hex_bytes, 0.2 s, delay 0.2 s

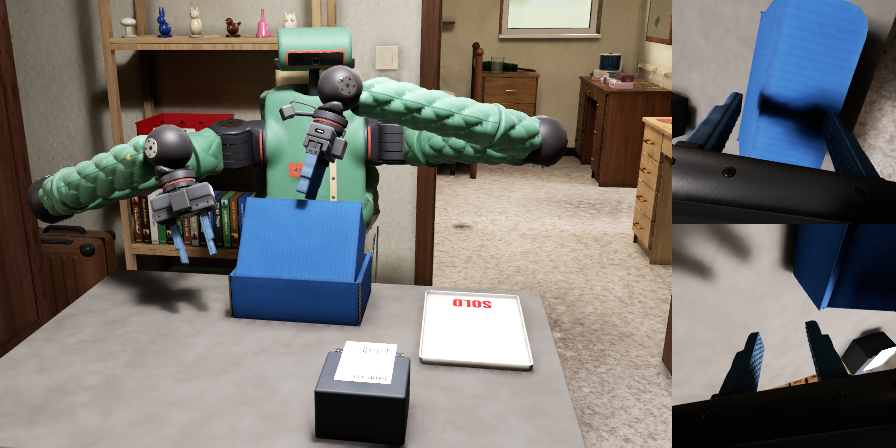R -258 427 1189, 28 87 -41, 96 -25 13, 42. L -58 332 1274, -31 89 -35, 13 40 91, 78. Base. Camera 550, 0 30 95, 100 1 0

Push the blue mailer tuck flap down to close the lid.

6F98FC98372AA268049DB80080080080080080049C800800800
